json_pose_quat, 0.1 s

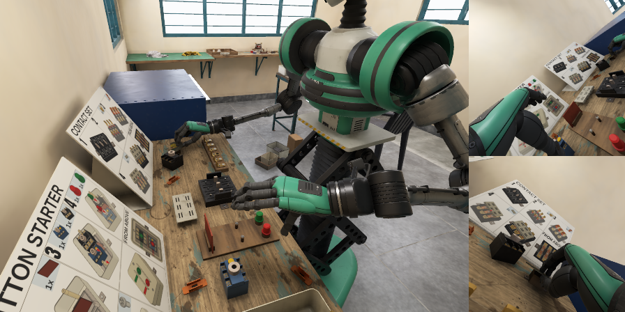R 508 -289 35, 71 -2 -70, 70 -1 71, 2, tips 15 38 123, 23 55 125, 6 56 124, -10 40 62, -21 40 56. L 424 304 157, 45 -31 -84, -69 48 -54, 96, tips 15 12 123, 21 -106 124, 4 -106 125, -13 -107 122, -28 -104 102. Base. Camera 607 627 504, -30 -81 -50, -94 33 2
{"right": {"position": [0.508, -0.289, 0.035], "rotation": [0.277, 0.658, 0.646, 0.270], "gripper": 0.002, "thumb": [0.015, 0.038, 0.123], "index": [0.023, 0.055, 0.125], "middle": [0.006, 0.056, 0.124], "ring": [-0.010, 0.040, 0.062], "little": [-0.021, 0.040, 0.056]}, "left": {"position": [0.424, 0.304, 0.157], "rotation": [0.134, -0.444, 0.850, -0.250], "gripper": 0.096, "thumb": [0.015, 0.012, 0.123], "index": [0.021, -0.106, 0.124], "middle": [0.004, -0.106, 0.125], "ring": [-0.013, -0.107, 0.122], "little": [-0.028, -0.104, 0.102]}, "base": [0.000, 0.000, 0.000]}

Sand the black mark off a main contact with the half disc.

{"right": {"position": [0.508, -0.289, 0.036], "rotation": [0.276, 0.658, 0.647, 0.269], "gripper": 0.000, "thumb": [0.016, 0.047, 0.120], "index": [0.022, 0.049, 0.123], "middle": [0.006, 0.051, 0.122], "ring": [-0.010, 0.041, 0.060], "little": [-0.021, 0.040, 0.054]}, "left": {"position": [0.424, 0.303, 0.157]}}
